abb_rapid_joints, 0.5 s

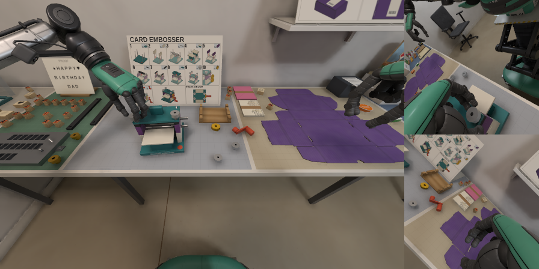R joints 109 99 -64 129 -84 79 -160, 421 -338 214, 0 0 -100, 98 20 0, 24, tips 15 27 125, 23 66 126, 6 67 126, -10 41 66, -21 39 59. L joints 109 53 -83 84 128 -94 -76, 514 206 144, -1 1 -100, 38 92 0, 33, tips 15 -23 124, 24 -70 125, 6 -71 125, -10 -41 66, -21 -39 60. Torso joints 151. Base. Head 0 32. Camera 198 0 389, 69 0 -72, 0 -100 0
T_ROB_R: MoveAbsJ [109.3,99.3,-64.5,128.9,-83.9,79.1,-159.5], vmax, fine, tool0;
T_ROB_R: g_MoveTo 24.1;
T_ROB_R: Set_thumb [14.8,27.2,124.8];
T_ROB_R: Set_index [23.5,66.0,125.6];
T_ROB_R: Set_middle [6.2,66.5,125.8];
T_ROB_R: Set_ring [-9.9,40.7,66.2];
T_ROB_R: Set_little [-20.9,39.0,59.2];
T_ROB_L: MoveAbsJ [108.6,52.9,-82.5,83.7,128.0,-94.4,-75.9], vmax, fine, tool0;
T_ROB_L: g_MoveTo 32.7;
T_ROB_L: Set_thumb [15.3,-22.8,124.1];
T_ROB_L: Set_index [23.7,-70.2,125.3];
T_ROB_L: Set_middle [6.3,-70.9,124.9];
T_ROB_L: Set_ring [-9.8,-40.7,65.9];
T_ROB_L: Set_little [-21.4,-38.8,59.8];
Set_torso [150.9];
Set_base [0.0,0.0,0.0];
Set_head [-0.1,31.7];

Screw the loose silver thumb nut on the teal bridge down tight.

T_ROB_R: g_MoveTo 24.5;
T_ROB_R: Set_thumb [14.7,27.3,124.8];
T_ROB_R: Set_ring [-10.0,40.7,66.4];
T_ROB_R: Set_little [-21.3,38.9,58.6];
T_ROB_L: MoveAbsJ [108.3,52.8,-82.3,84.0,128.1,-93.6,-75.7], vmax, fine, tool0;
T_ROB_L: Set_thumb [15.5,-22.4,124.6];
T_ROB_L: Set_index [23.7,-70.3,125.0];
T_ROB_L: Set_middle [6.3,-70.8,124.9];
T_ROB_L: Set_ring [-9.8,-40.7,66.0];
T_ROB_L: Set_little [-21.2,-38.8,59.8];
Set_base [-0.1,0.0,0.0];
Set_head [0.0,31.7];
